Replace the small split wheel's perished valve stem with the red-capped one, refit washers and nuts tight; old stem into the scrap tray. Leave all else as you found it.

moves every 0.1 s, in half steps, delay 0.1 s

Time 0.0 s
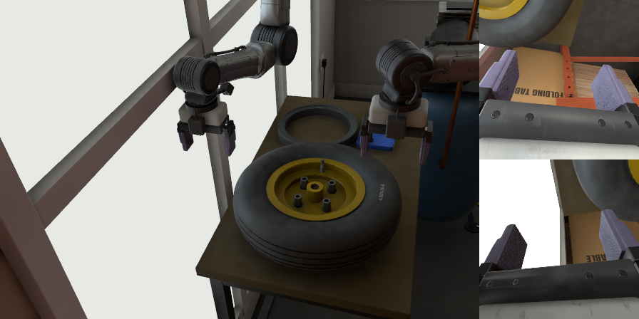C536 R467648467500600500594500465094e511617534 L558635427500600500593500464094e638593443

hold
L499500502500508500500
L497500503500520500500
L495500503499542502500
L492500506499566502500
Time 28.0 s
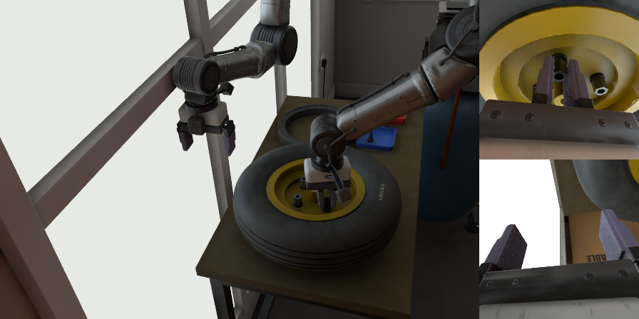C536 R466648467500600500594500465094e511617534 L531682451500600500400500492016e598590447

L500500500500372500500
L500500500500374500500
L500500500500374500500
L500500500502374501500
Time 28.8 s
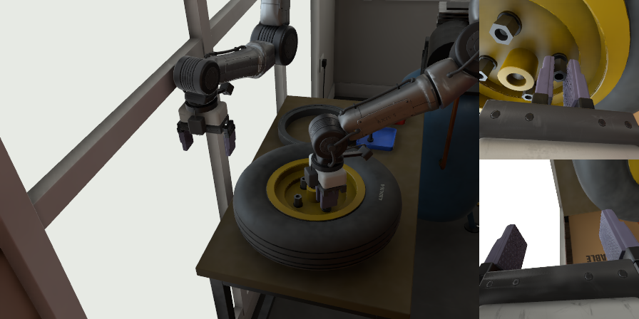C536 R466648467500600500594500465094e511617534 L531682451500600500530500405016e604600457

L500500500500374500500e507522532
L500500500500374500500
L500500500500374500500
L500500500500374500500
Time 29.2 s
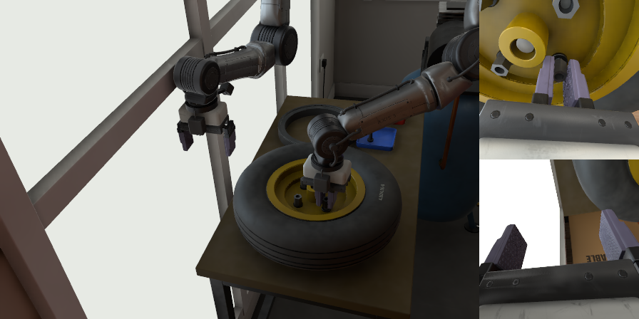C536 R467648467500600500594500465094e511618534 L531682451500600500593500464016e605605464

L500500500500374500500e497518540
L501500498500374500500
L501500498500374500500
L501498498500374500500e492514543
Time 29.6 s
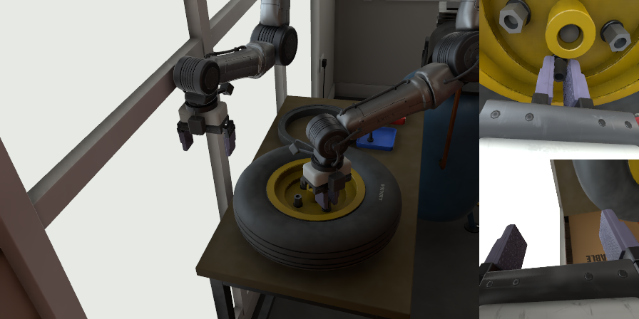C536 R466648467500600500594500465094e511618534 L531682451500600500586500551016e605609473

L503496500500374500500
L503494500500374500500
L503494500500382500500e486508544
L503492500500422500500
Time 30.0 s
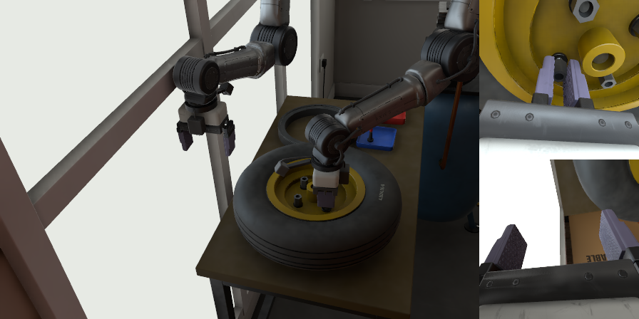C536 R466648467500600500594500465094e511618534 L531682451500600500525500597016e602612482

hold
hold
hold
L503498500
L503500500500502500510
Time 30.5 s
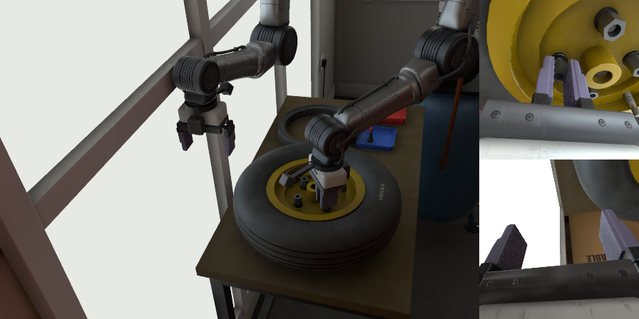C536 R466648467500600500594500465094e511617534 L531682451500600500479500598016e601612486

L503502500500502500508
hold
hold
hold
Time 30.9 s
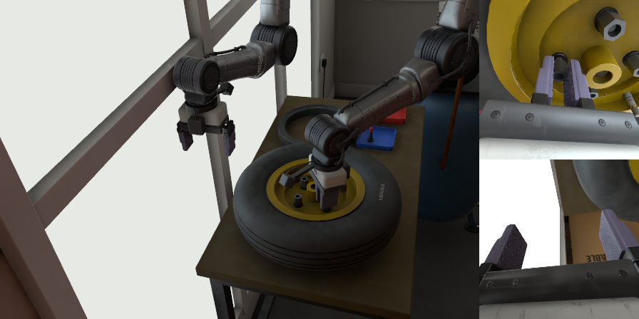C536 R466648467500600500594500465094e511617534 L531682451500600500479500598021e601612486

hold
L497498500500508500500
L500498500500550500500
L501500498500596500500
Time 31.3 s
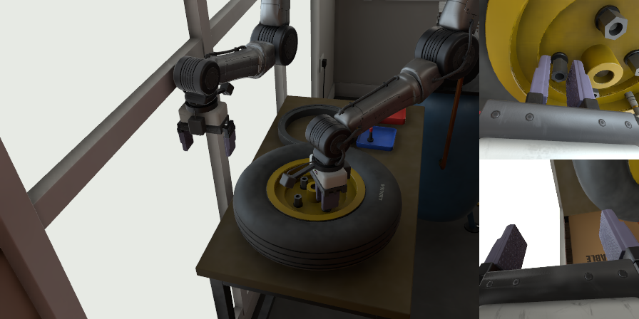C536 R467648467500600500594500465094e511617534 L531682451500600500482500598024e601612486

L503500497500620500500e520490449
L503500497500626500500
L501498496500626500500
L498500499500626500500
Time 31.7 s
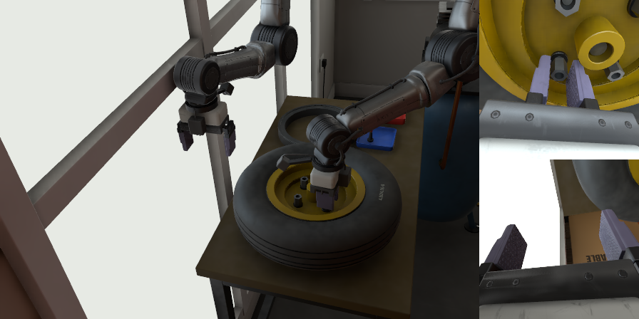C536 R467648467500600500594500465094e511617534 L531682450500600500554500584024e604611477

L498500499500626500500e503480453
L496500499502626501500
L496498499500626500500
L497500503500626500500
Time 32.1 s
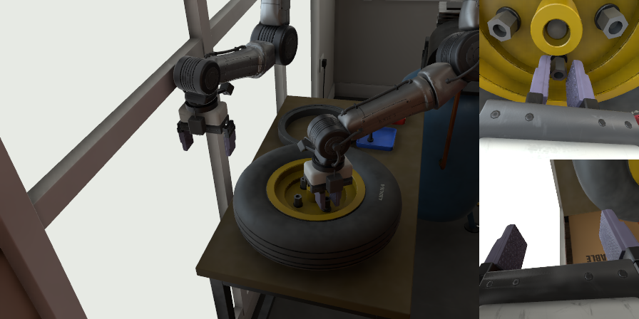C536 R467648467500600500594500465094e511617534 L531682450500600500600500509024e605607468

L499500504501626498500e497478458
L500500503501626498500
L502498501500626500500
L503498503502626501500
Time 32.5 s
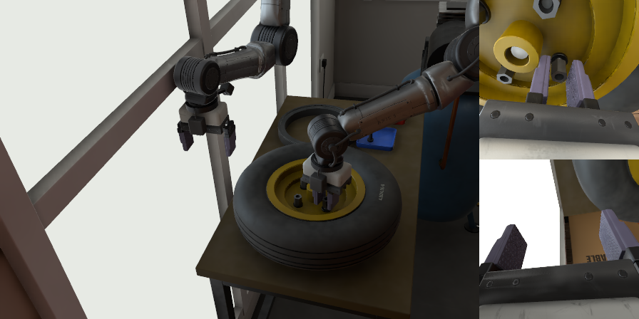C536 R467649467500600500594500465094e511618534 L531682451500600500570500428024e605603460

L504500501500626500500e492472467
L501500498500626500500
L500500497500626500500
L500500497500626500500
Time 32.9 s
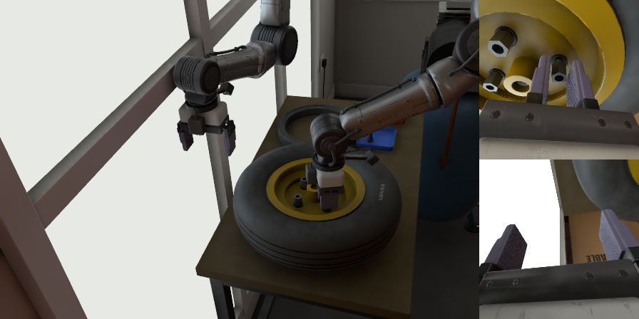C536 R466648467500600500594500465094e511617534 L531682451500600500487500401024e603597453

L500500497500626500500
L497498497500626500500e481472476
L496498499500626500500
L496500499500626500500
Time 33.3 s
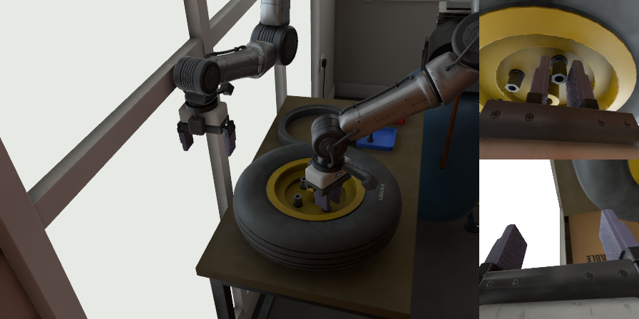C536 R467648467500600500594500465094e511617534 L531682450500600500414500448024e600592448

L499500502500626500500
L499500502500626500500e479474485
L499498502500626500500
L500500503500626500500
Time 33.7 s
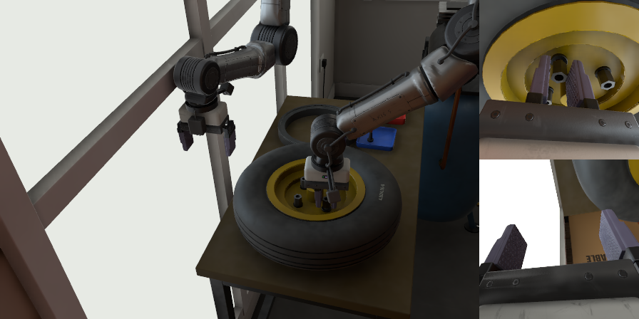C536 R467648467500600500594500465094e511617534 L531682451500600500406500534024e596587445

L502500504500626500500
L500500503500620500476
L500500500500578500500
L500500500
